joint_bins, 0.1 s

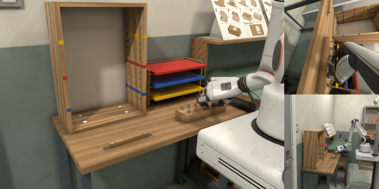R joints 49 40 129 -57 -67 -24, 528 -237 51, 65 -29 -70, 49 86 10, 3, tips 24 49 155, 25 85 157, 9 62 103, -14 57 91, -31 56 82. Torso joints 515. Base. Camera -181 561 480, 80 -49 -35, -52 -85 0

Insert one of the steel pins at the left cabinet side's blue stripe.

130 131 125 124 122 135 6 128 128 128 128 128 128 128 128 128 128 128 128 128 128 128 128 128 128 128
